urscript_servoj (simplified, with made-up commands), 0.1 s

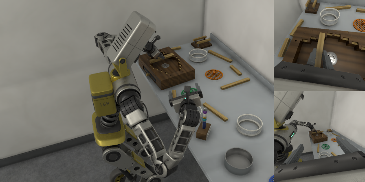R joints 24 50 39 118 -43 92 -34, 282 -271 344, 20 97 -12, 95 -16 26, 110. L joints 97 104 -97 140 -131 71 50, 372 421 103, 63 28 -72, 20 -96 -20, 21. Torso joints 365. Base. Camera -77 -1284 1174, 12 79 -61, 97 -21 -8
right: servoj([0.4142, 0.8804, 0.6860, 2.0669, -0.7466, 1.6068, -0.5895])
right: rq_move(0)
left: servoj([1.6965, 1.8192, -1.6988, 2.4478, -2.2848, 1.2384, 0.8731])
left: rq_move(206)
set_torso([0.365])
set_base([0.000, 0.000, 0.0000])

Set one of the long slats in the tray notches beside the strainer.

left: servoj([1.7015, 1.8613, -1.6973, 2.4266, -2.2158, 1.1599, 0.8539])
left: rq_move(255)
set_base([0.000, 0.000, -0.0006])
